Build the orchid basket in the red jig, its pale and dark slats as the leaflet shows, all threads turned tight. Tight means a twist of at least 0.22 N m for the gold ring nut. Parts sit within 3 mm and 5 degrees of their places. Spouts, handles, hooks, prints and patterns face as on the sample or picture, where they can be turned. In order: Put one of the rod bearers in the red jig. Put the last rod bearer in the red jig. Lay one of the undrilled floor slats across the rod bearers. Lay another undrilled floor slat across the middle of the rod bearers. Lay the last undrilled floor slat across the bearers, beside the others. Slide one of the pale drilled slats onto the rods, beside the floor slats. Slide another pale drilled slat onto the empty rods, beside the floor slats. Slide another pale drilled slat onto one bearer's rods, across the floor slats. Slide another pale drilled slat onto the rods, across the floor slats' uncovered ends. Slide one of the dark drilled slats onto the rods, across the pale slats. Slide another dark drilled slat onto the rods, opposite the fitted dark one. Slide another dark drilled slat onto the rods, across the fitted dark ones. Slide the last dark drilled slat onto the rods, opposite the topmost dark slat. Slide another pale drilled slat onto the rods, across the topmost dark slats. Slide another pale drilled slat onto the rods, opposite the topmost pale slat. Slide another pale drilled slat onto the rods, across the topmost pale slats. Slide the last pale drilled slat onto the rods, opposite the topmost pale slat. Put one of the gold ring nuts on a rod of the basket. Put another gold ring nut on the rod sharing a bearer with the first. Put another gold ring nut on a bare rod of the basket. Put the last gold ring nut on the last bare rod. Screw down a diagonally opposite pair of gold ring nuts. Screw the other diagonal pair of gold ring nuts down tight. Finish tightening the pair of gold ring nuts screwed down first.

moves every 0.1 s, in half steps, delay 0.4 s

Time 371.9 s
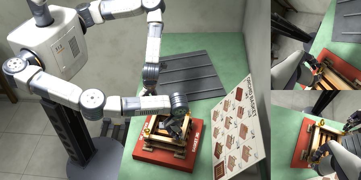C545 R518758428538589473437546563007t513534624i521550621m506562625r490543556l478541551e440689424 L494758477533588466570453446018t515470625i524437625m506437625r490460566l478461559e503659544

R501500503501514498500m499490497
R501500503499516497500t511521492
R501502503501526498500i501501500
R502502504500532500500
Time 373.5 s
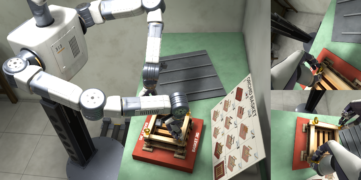C545 R518758429532589467449546573007t516535624i522552622m506561625r490543556l478541551e440690424 L494758478533588466570453446018t515470625i524437625m506437625r490460566l478461559e503659544

Rt500497500i500503500m499503500 L500498504500536500500t500496499i499500500m500500499
Rt501496500i500505500m500505500 L500500504500540500500t501491497i499502499m500501499r500500498l501500498
Rm500505500 L501500503500540500500t501486495i499504498m500503498r500500497
Rm500503500 L500500504500540500500i499505498l501500497
R500498500t500498500i500503501m500501500r500499502l500499502 L501500505500538500500t499485495i499508498m500504499r500500497
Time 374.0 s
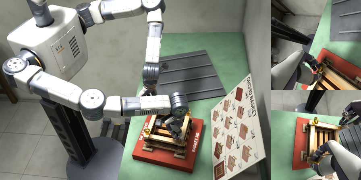C545 R518758429532589467449546573010t514532624i522552622m506562625r490543556l478541551e439690424 L494758478529588463564453439011t515467625i524441625m506441625r490460566l478461559e504659544

Ri501506502m500499500r500497503 L501500505500538500500t499486496r500500497l501500497
Ri501507502r500498506l501498505 L502500504500540500500r500500497
Ri501506502r500499505 L501502503500540500500
L501502503498540499500t500487496i499507498r500500497l500500498
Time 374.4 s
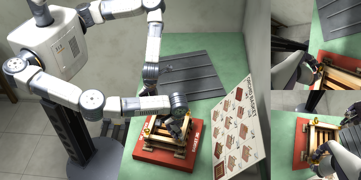C545 R518758429532589467449546573017t515529624i522556622m506567625r490543556l478541551e439690424 L494758478519588457548453426010t517466624i523439625m506443623r490460563l479461557e504660545

Rr500500502l500500502 L502502504498538499500t499488496i499506498m500499500l500500498
Ri500501500r500500502l500500502 L502502504498538499500t498489496r500499497
L503502502500538500500t497490496i500506498l500499499e499496497
Rr500500502l500500502 L502502501500532500500t497488496l500499499
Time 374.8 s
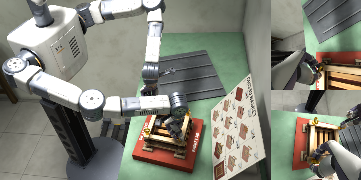C545 R518758429533589467449546573022t515528624i523563625m506566625r490541562l479539556e439690424 L494758478507588454527454416008t516465625i524439626m506446623r490460560l480461554e504660545

L502500501500524500500t497485495i500507498m500501500r499499499
L502502501498516499500i499507498l500499499
L502502501498514499500t497485495r499499499
L500502500498512499500r500498499l500499499
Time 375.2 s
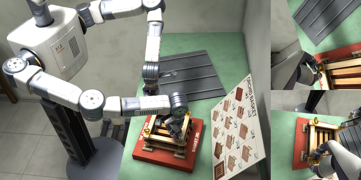C545 R518757429533589467449546573023t515528624i523565625m506566625r490541564l479539558e439690424 L494758479494588454503454411011t517468625i523439625m506445623r491459557l479460552e504660546

L500502500500512500500
L500502500499514502500
L500502500499514502500
L500502500498514499500
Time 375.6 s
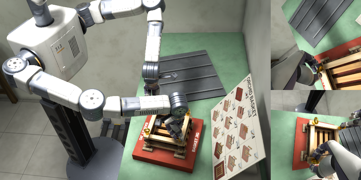C545 R518758429533589467449546573023t515528624i523565625m506566625r490541566l478539560e439690424 L495758479489588454493454412010t517467625i524439625m506446623r490458556l478459551e504659546

L500502500498514499500
L500502500498514499500
L500502500499514502500t496486495
L502502501499520502500
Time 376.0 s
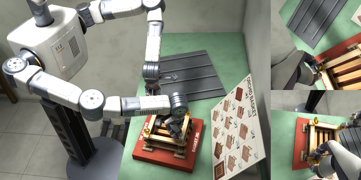C545 R518758429533589467449546573023t515528624i523565625m506566625r490541566l478539560e439690424 L495757479485588456486454412010t517467625i524439625m506446623r490457556l478458551e504660546

L502502501497530501500
L502502501498530499500
L502502501498522499500
L500502500500516500500
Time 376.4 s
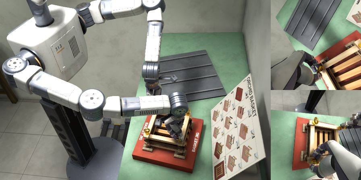C545 R518758429533589467449546573023t515528624i523565625m506566625r490541566l478539560e439690424 L495757479481589458477454414010t517467625i523439626m506446623r490457556l478458551e504659546

L500502500497514501500t494484495
L500500500500500500500
L500500500500494500500
hold
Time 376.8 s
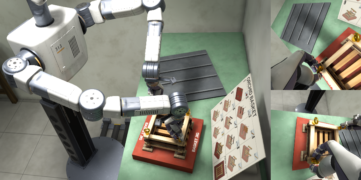C545 R518758429533589467449546573023t515528624i523565625m506566625r490541566l478539560e439690424 L495757480474589461463454419011t518468625i523439626m506446623r490457556l478458551e504659546

Lt493485495
hold
hold
L501502503497512501500
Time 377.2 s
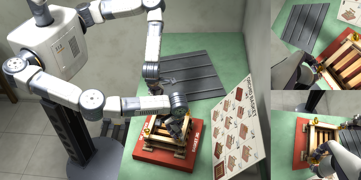C545 R518758429533589467449546573023t515528624i523565625m506566625r490541566l478539560e439690424 L495757479474589462463455419010t517467625i523438626m506446623r490457556l478458551e504659546

L503504502496526500500
L505504503496536500500
L504504500497538501500
L504504500497538501500
L505504499498538499500
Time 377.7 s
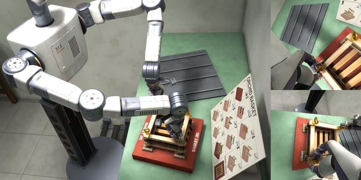C545 R518758429533589467449546573023t515528624i523565625m506566625r490541566l478539560e439690424 L495757480472589463460454421011t517468625i523438626m506446623r490457556l478458551e504659546

L504504500498532499500
R500500500 L503504499500524500500
L503502499499518502500t491482494
L503504499497516501500
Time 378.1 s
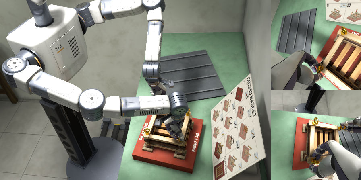C545 R518757429533589467449546573023t515528624i523565625m506566625r490541566l478539560e439690424 L495757480465588468445453431012t518469625i523439625m506446623r490457556l478458551e504660547

L503504499498514499500
L500500500500498500500
hold
hold
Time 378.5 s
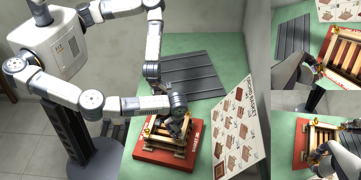C545 R518757429533589467449546573023t515528624i523565625m506566625r490541566l478539560e439690423 L495757480460588475434453441012t519469626i523439625m506446623r490457556l478458551e504660547

hold
hold
R500500500500488500500t500502500 L502502501500506500500
R500502496498450499500t500510498i500496499m500496499r500500499l501500499 L504504498497518501500
